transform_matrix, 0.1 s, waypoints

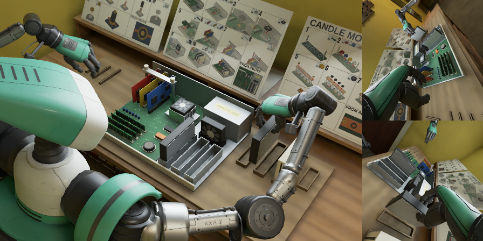R 599 -264 161, 18 13 -97, 0 99 13, 21, tips 15 29 124, 24 65 125, 6 65 125, -10 40 59, -21 40 54. L 428 307 204, 36 9 -93, -36 93 -5, 30, tips 14 -24 124, 24 -69 125, 7 -70 125, -10 -40 66, -21 -39 60. Base. Camera -281 -623 1026, 58 45 -68, 61 -79 0
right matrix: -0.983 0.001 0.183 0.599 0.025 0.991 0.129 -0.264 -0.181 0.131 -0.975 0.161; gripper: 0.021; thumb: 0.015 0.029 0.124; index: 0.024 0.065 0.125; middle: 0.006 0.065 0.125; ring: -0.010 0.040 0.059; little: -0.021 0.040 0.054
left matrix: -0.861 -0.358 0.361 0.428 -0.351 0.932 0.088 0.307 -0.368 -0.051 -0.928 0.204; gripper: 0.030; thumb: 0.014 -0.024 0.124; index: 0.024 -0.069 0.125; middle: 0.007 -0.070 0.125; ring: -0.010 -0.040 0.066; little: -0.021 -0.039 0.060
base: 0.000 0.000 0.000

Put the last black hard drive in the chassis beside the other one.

right matrix: -0.985 0.001 0.173 0.581 0.024 0.991 0.133 -0.243 -0.171 0.135 -0.976 0.178; gripper: 0.007; thumb: 0.018 0.056 0.115; index: 0.022 0.050 0.120; middle: 0.006 0.055 0.120; ring: -0.010 0.041 0.058; little: -0.021 0.041 0.052
left matrix: -0.864 -0.348 0.363 0.428 -0.341 0.936 0.084 0.307 -0.369 -0.052 -0.928 0.204; thumb: 0.015 -0.024 0.124
